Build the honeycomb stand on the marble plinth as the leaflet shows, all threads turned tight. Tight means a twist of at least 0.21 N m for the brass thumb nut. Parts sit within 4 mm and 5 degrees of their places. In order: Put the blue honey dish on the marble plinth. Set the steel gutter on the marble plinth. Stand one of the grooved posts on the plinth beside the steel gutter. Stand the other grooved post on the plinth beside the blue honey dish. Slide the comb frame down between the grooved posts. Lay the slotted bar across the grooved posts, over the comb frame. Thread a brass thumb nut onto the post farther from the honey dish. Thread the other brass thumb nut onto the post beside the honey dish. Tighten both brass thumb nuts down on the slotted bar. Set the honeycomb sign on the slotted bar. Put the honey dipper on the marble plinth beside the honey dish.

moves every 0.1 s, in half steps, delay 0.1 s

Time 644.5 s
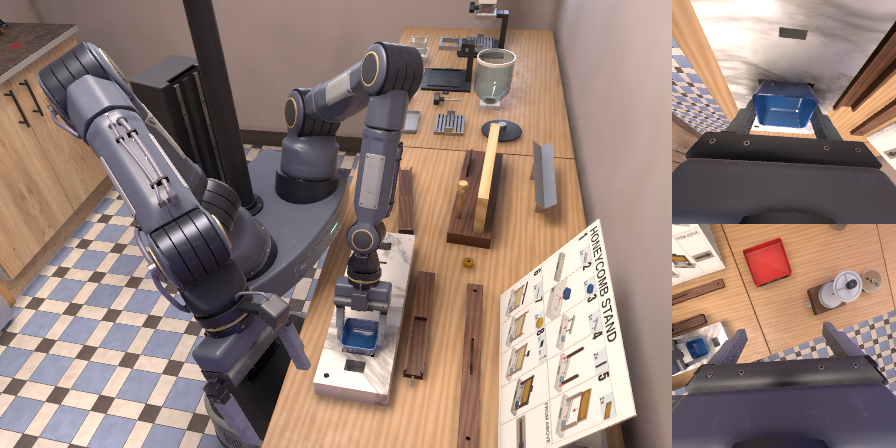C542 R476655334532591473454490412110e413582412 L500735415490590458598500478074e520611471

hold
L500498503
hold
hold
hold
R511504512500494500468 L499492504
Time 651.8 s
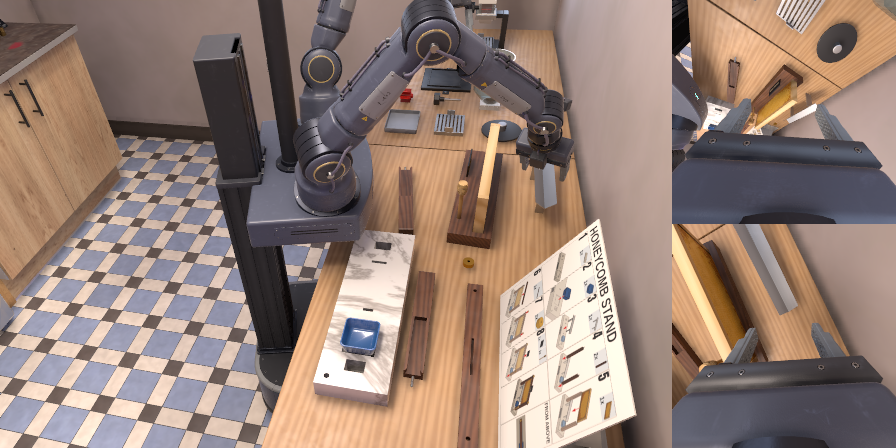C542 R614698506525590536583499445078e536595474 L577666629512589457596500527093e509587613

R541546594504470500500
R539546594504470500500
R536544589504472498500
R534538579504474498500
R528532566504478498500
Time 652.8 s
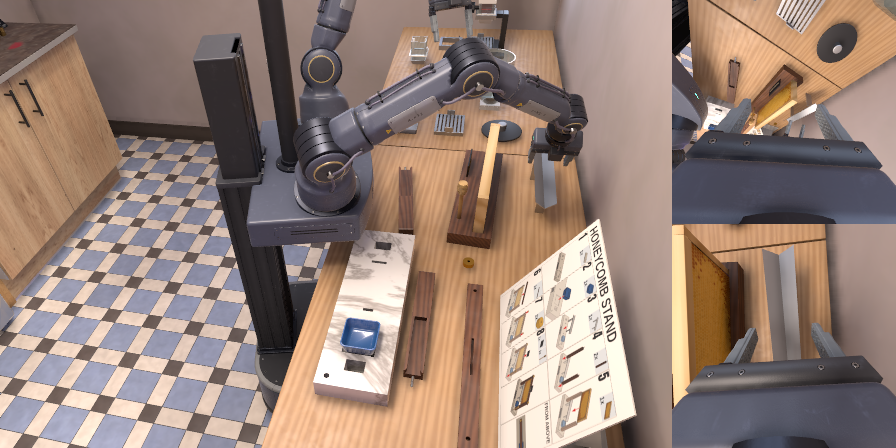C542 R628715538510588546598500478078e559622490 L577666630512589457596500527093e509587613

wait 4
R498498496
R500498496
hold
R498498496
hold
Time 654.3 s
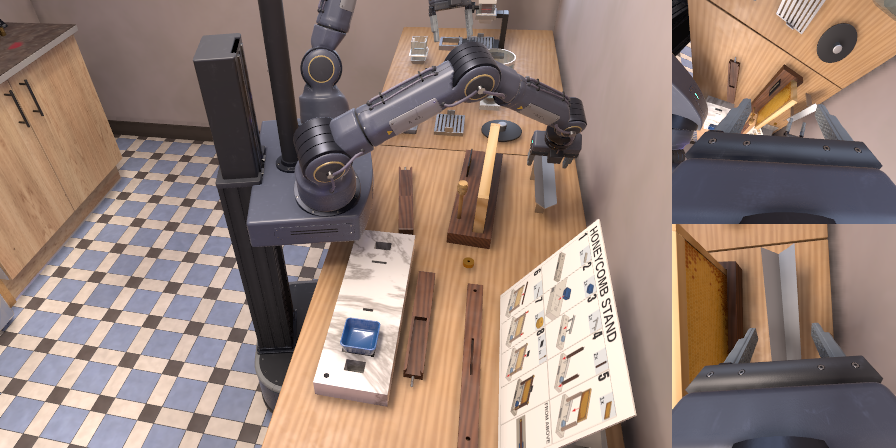C542 R629720541510588546598501479078e561627492 L577666630512589457596500527093e509587613

R502536519499500498500
R501526513
R500516509
R500508504
hold
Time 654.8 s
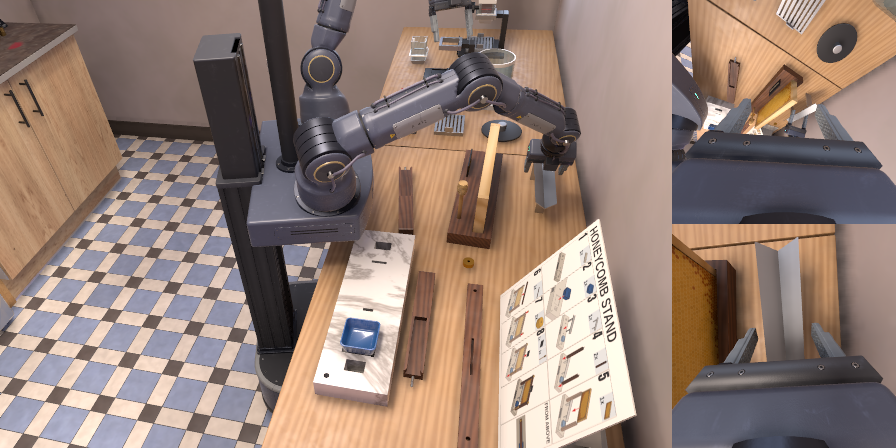C542 R630727546510588546598500479078e563632495 L577666630512589457596500527093e509587613

hold
R498498496500500500471
hold
hold
R497498499
hold
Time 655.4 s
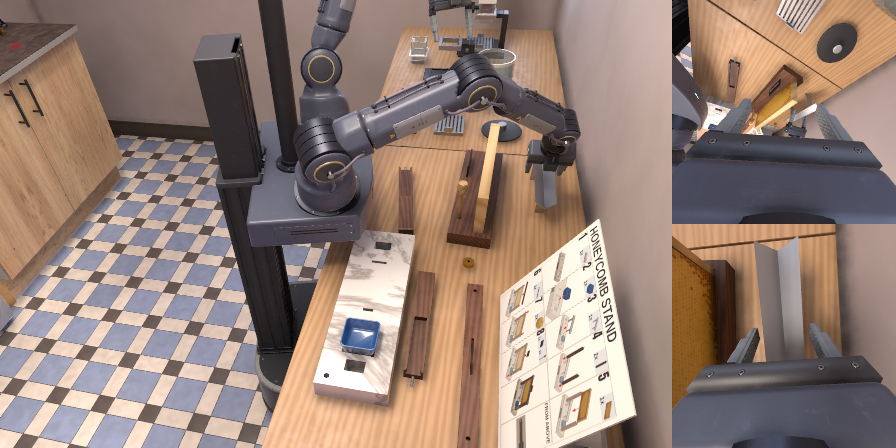C542 R630728546510588546598500479058e563633495 L577666630512589457596500527093e509587613

hold
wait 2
R497488499502500499496
R497478499
R499460498
R495450498
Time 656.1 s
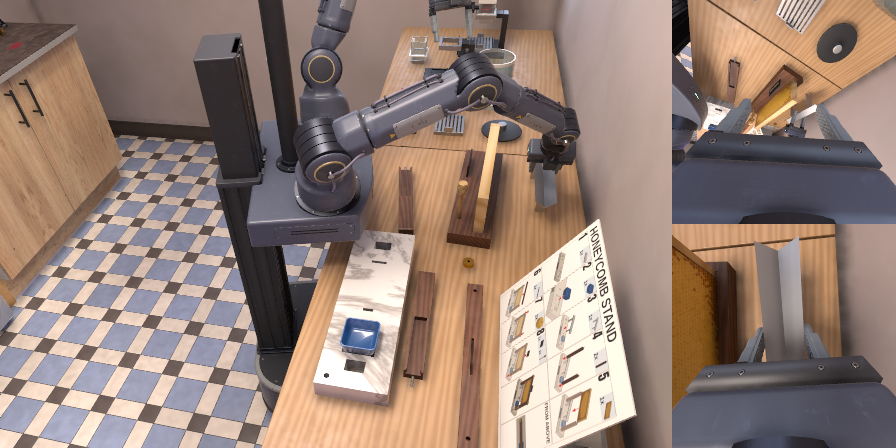C542 R630726546510588546598500479052e562631495 L577666630512589457596500527093e509587613

R489428494500498500500
R479416492500496500500
R472402491500494500500
R465398492500494500500
R465396490500494500500
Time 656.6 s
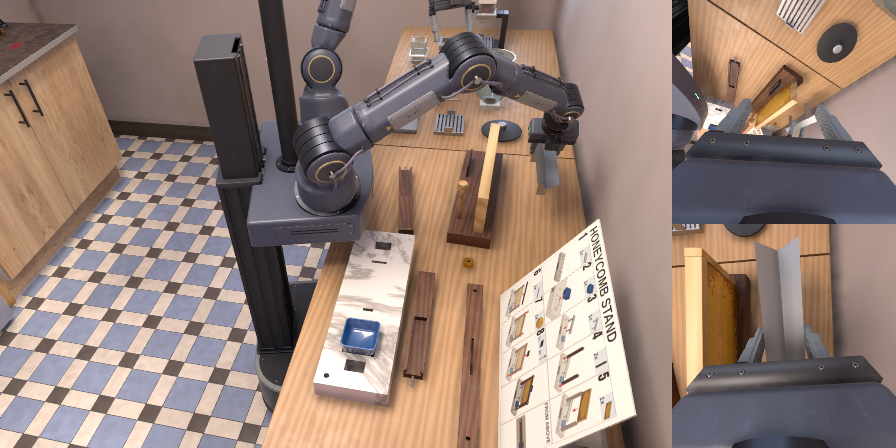C542 R626709545509588546598500481052e557619493 L577666630512589457596500527093e509587613

R459398488500494500500
R449410484501494502500
R436428481501492502500
R421454477500492500500
R411472475500494500500
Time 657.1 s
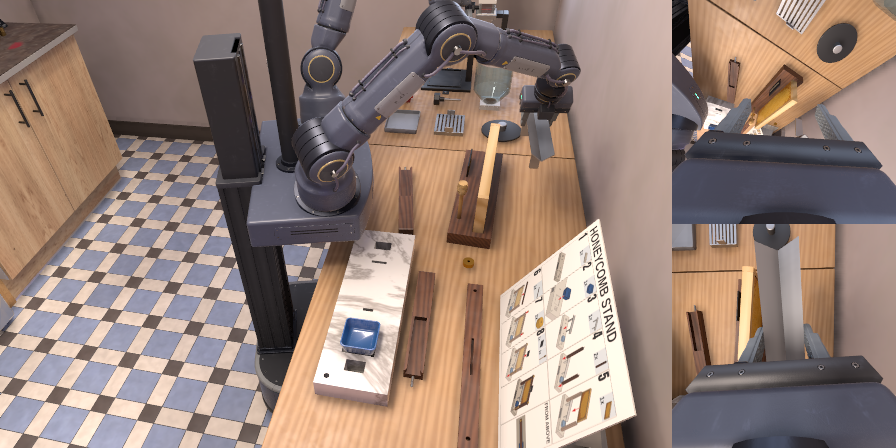C542 R615686542506588547599500486052e544602488 L577666630512589457596500527093e509587613

R414486476500494500500
R426494477
R447496485501496502500
R469498490
R484498494
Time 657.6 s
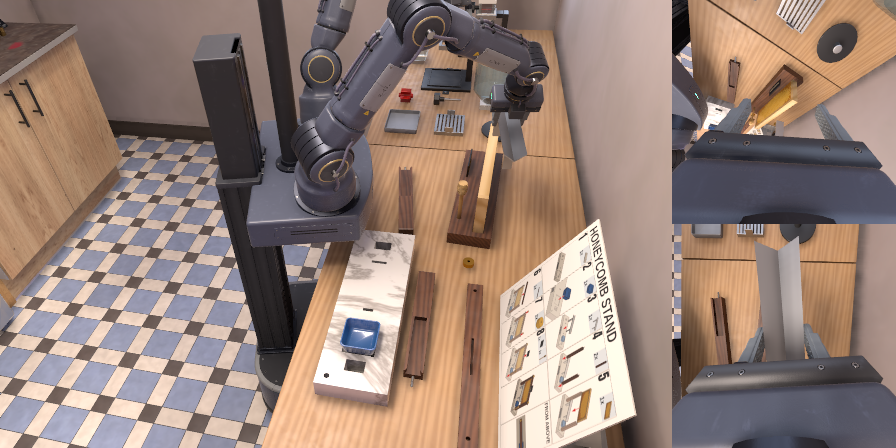C542 R596682537504588547600500491052e531591480 L577666629512589457596500527093e509587613

hold
hold
hold
B498499499
B492494496
B484488492
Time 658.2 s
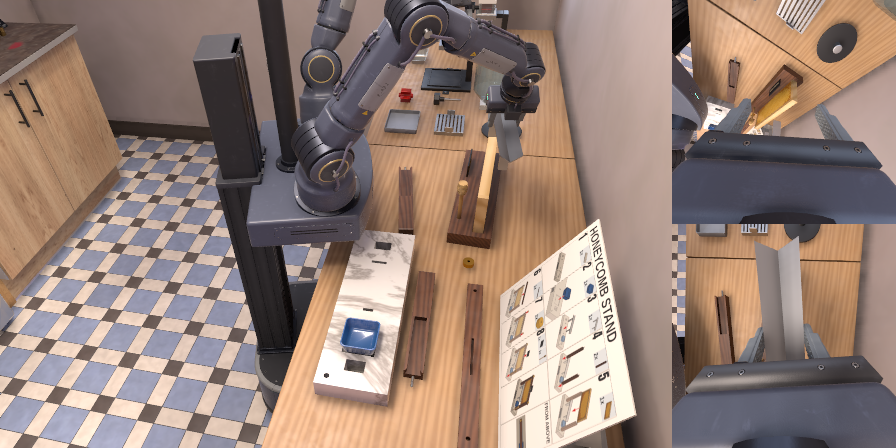C542 R594682536503588547600501491052e529591478 L577666629512589457596500527093e508587612

B474482488
B466477483
B458471479
B453467477
B448464475
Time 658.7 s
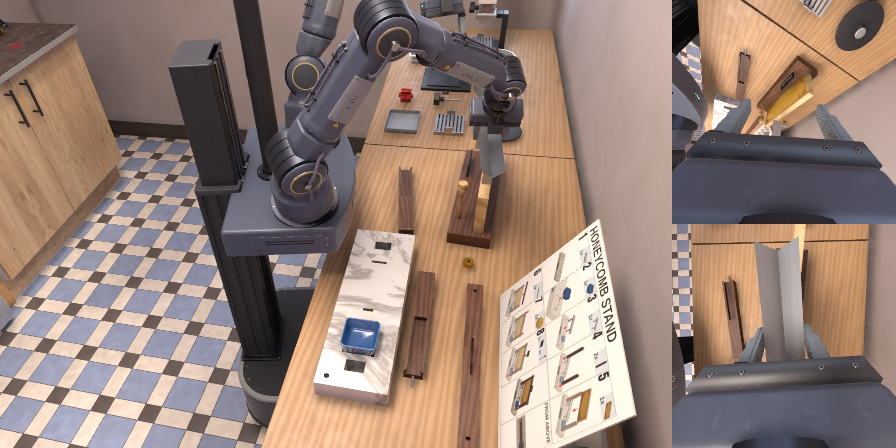C542 R580682520506588547599501487052e513590466 L568666614510589456598500522093e498587601

B444462472
B441460470
B441460471
B442460472
B443462472
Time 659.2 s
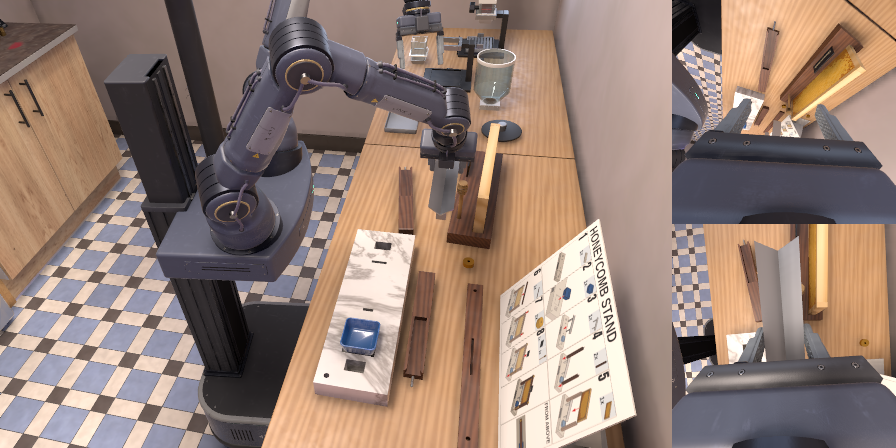C542 R550682489510588546597500477052e479591442 L547666584506589455599500512093e477587578

B447464473
B453468476
B459471480
B466476483
B474482487
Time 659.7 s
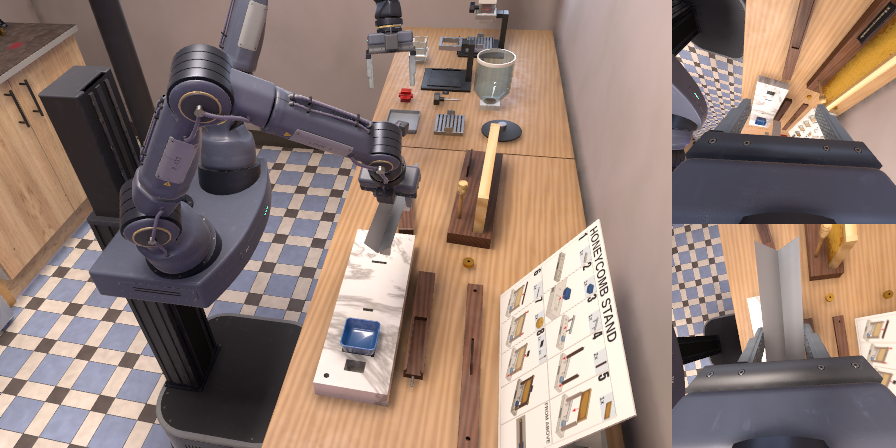C542 R520682463514588545595501468052e445591423 L525666558502589455600500503093e455587559

B483488491
hold
hold
hold
hold
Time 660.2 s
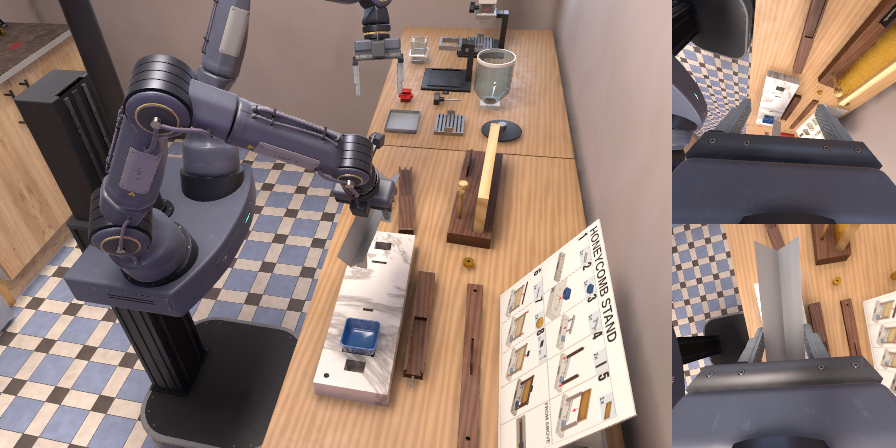C542 R511682456516588544594501466052e435591419 L519666551500589455600500501093e449587553

hold
hold
hold
hold
R497514500500498500500
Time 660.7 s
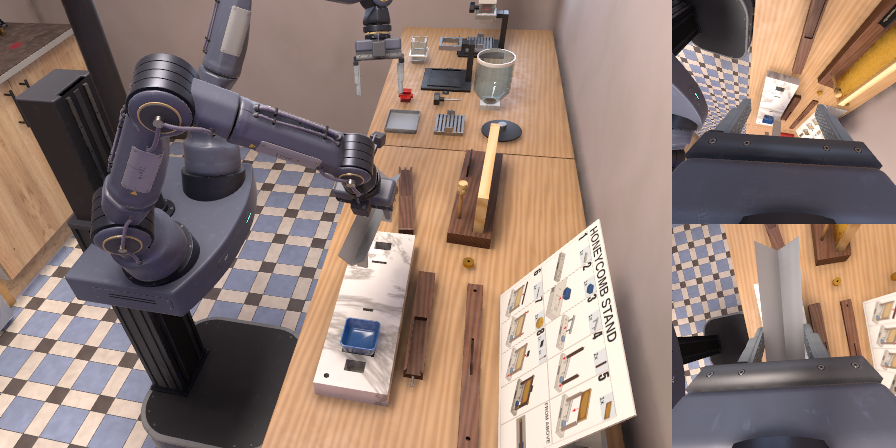C542 R511682457516588544594501466052e435591419 L519666551500589455600500501093e448587553

R494534499500494500500
R494564499500490500500
R496582498502488499500
R494594499502488499500
R494594499500488500500
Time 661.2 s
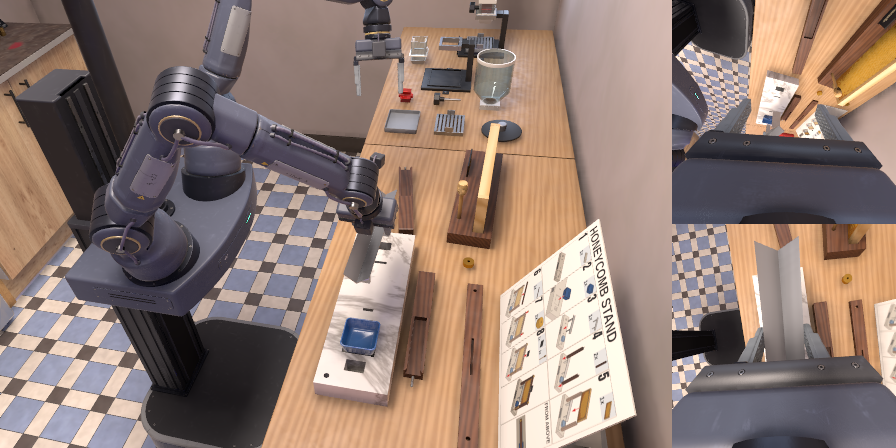C542 R510700457512588546597500474052e444598417 L519666551500589455600500501093e448587553

R494576499500492500500
R496558498500496500500
R496534498
R497516500500498500500
R499504498
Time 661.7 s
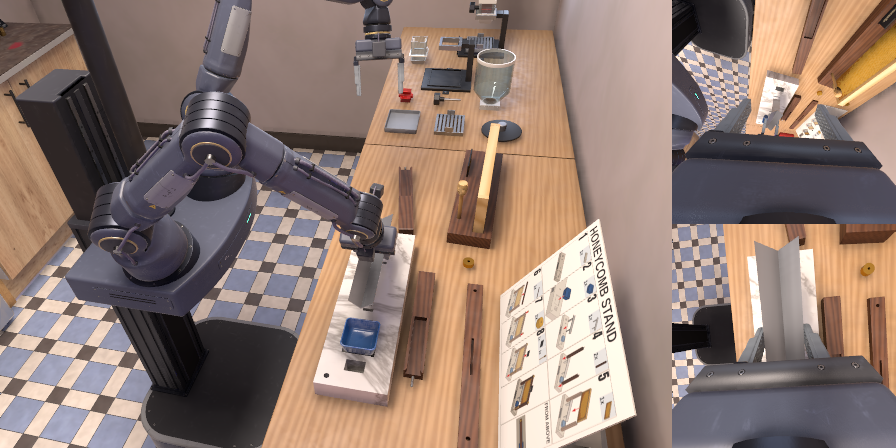C542 R510713457510588546598501478052e451605415 L519666551500589455600500501093e448587553

R499500498
hold
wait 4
R497498500
R497502500499500498500
R497506500
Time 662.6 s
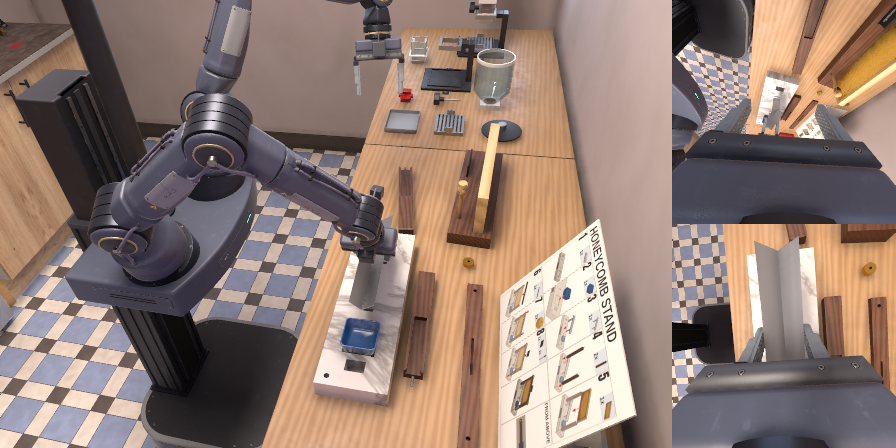C542 R510714457510588546598500478052e452606416 L519666551500589455600500501093e448587553

R497508500
R499508498
R499510498
R499510498
R497512500
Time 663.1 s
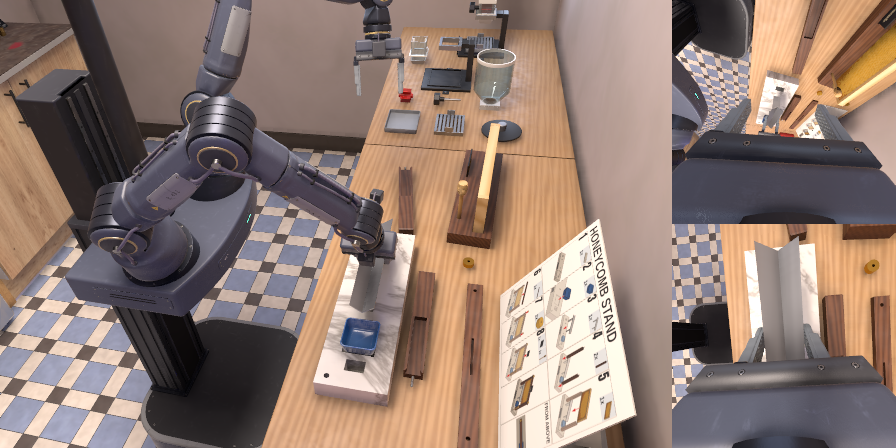C542 R510717457510588546598500479052e453607415 L519666551500589455600500501093e448587553

R497514500
R496516498
R496514498
R499510498
R499506498
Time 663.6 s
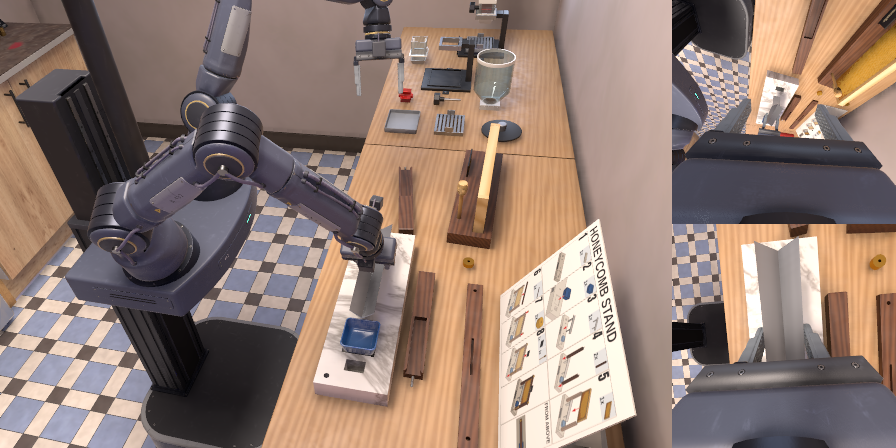C542 R510721457510588546598500479052e455610415 L519666551500589455600500501093e448587553

R499504498
hold
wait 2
R497502500500500500518
R497498500
hold
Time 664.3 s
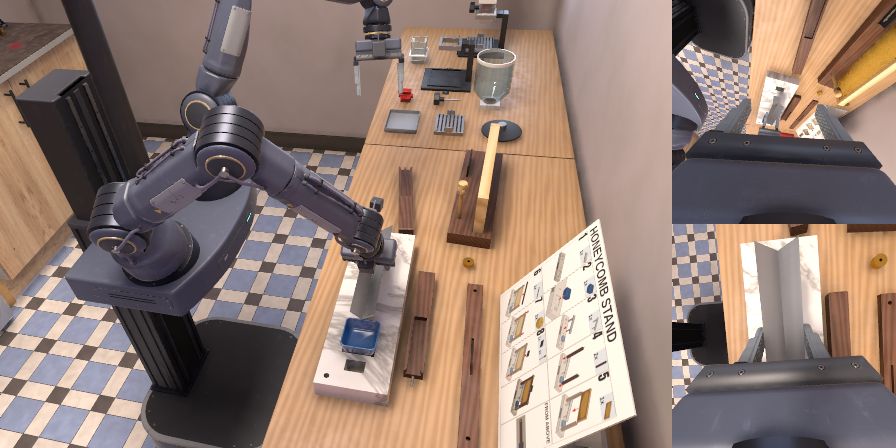C542 R510722457510588546598500479052e455610415 L519666551500589455600500501093e448587553

hold
hold
hold
hold
R498490494 L502514499500500500467
R497480490 L506532498
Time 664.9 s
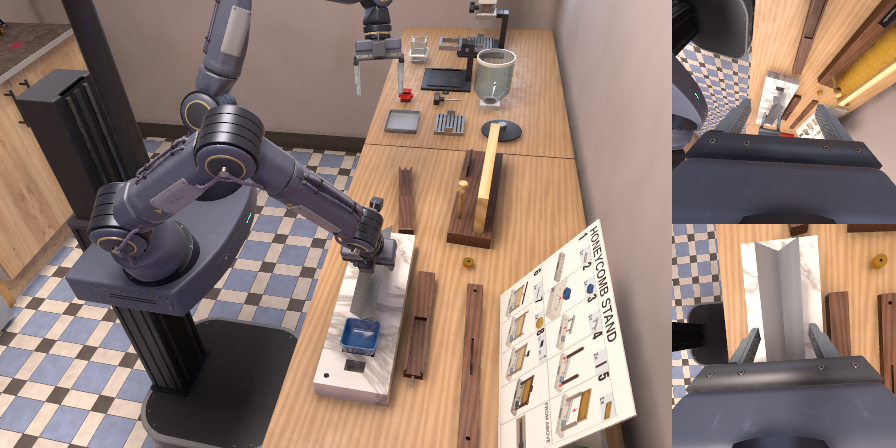C542 R510722457510588546598500479070e455610415 L519666551500589455600500501093e448587553

R494468484 L512556498500502500500
R492458478 L517574499497504500500
R490450466499496498500 L523592496497504500500
R485446457499494496500 L526602497499504498500
R478444443499488493500 L526604497499504498500
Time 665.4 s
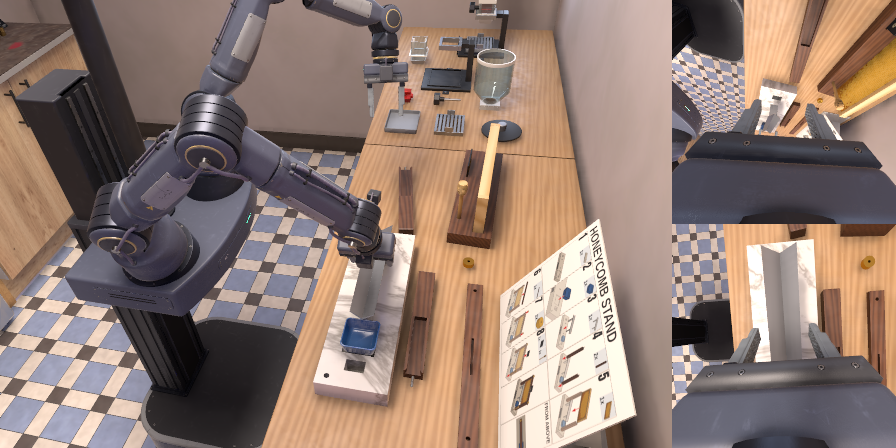C542 R508711450510588545598499481070e448603412 L524687551499589454600500498060e462595553

R471444428498482491500 L526606497499504498500
R465444414498476488500 L527606498500504500500
R460446408497472487500 L526606497500504500500
R459446404496470485500 L526604497499504498500
R458446402497470484500 L526604497497504500500
